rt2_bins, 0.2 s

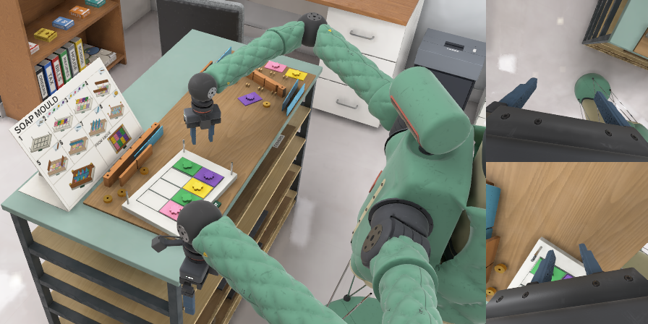R 724 -144 78, 1 0 -100, -80 -60 -1, 46. L 467 508 263, 0 0 -100, 0 -100 0, 110. Base. Camera 202 1159 1289, 20 -70 -68, -95 -32 5

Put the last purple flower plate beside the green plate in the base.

0 122 84 129 128 128 136 148 128 128 128 128 128 128 0 128 128 128
